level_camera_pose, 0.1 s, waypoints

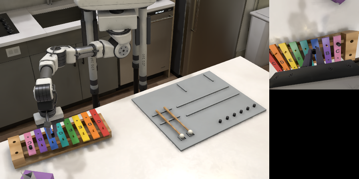R -350 925 950, -1 100 1, -90 0 -43, 13. Base. Camera 1041, 0 59 81, 100 0 0
R413731488499600501410500457013 B500500500

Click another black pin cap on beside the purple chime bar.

R401733485499600499410498457000
